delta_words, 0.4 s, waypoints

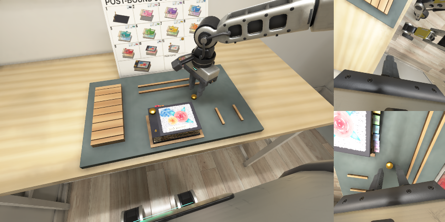R 106 403 386, 0 100 -1, -57 0 82, 34. L -324 247 87, 0 100 0, 46 0 -89, 0. Base. Head -15 54. Camera 1247, 0 81 58, 100 0 0

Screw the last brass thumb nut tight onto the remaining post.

R down 31 away 1 tipaway 1 L right 0 B500500500 E501500
